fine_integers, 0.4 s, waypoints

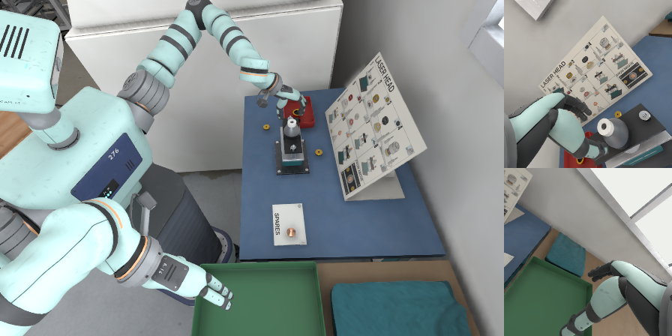R 480 -139 351, 0 0 -100, 100 0 0, 81, tips 13 -10 103, 18 89 104, 3 90 105. L 441 417 217, 0 0 -100, -82 -57 0, 51, tips 13 -7 104, 18 -71 105, 3 -71 106. Base. Camera 636 -160 801, -32 48 -82, 91 41 -11
47965,-13860,35102,-22205,-22207,36,8060,1260,-1033,10330,1784,8897,10428,338,8962,10529,44133,41743,21664,27842,-14479,17,5083,1269,-711,10433,1761,-7055,10524,308,-7054,10550,0,0,0

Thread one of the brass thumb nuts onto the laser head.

48003,-13843,35091,-22204,-22205,16,8060,1258,-1031,10331,1785,8895,10429,337,8960,10529,39999,44770,19700,31331,-2406,-85,5494,1293,-552,10419,1760,-7292,10474,308,-7303,10503,-5,2,1
